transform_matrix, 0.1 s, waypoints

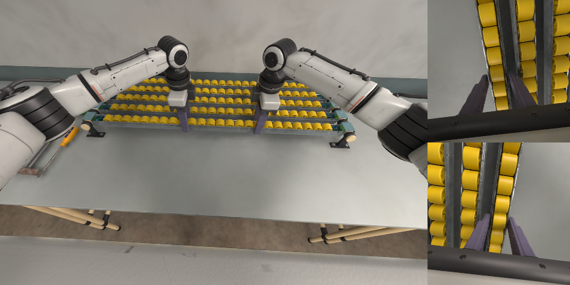R 558 -135 58, 0 0 -100, -100 0 0, 40. L 560 125 57, 0 0 -100, 100 -1 0, 47. Base. Head 3 54. Camera 143 4 523, 58 3 -81, 5 -100 0
right matrix: -0.005 -1.000 -0.002 0.558 -1.000 0.005 0.003 -0.135 -0.003 0.002 -1.000 0.058; gripper: 0.040
left matrix: 0.007 1.000 -0.001 0.560 1.000 -0.007 -0.001 0.125 -0.001 -0.001 -1.000 0.057; gripper: 0.047
base: 0.000 0.000 0.000
head: 0.050 0.949

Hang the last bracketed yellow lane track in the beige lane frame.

right matrix: -0.005 -1.000 0.002 0.558 -1.000 0.005 -0.003 -0.135 0.003 -0.002 -1.000 0.058; gripper: 0.047
left matrix: 0.015 1.000 -0.002 0.560 1.000 -0.015 -0.001 0.125 -0.001 -0.002 -1.000 0.058
head: 0.068 0.945
